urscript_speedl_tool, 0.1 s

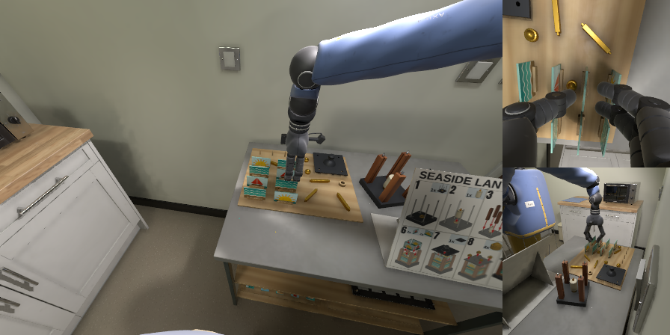R 144 492 515, 1 100 -1, -12 -1 -99, 28, tips 0 -26 176, 15 25 178, -15 24 178. Base. Camera 611, 0 68 74, 100 0 0

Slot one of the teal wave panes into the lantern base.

speedl(in_tool([-0.018, -0.001, 0.040, 0.03, 0.01, 0.06]), a=5)
rq_move(209)
set_thumb([0.000, 0.000, 0.000])
set_index([0.000, 0.000, 0.000])
set_middle([0.000, 0.000, 0.000])
set_base([0.000, 0.000, 0.00])
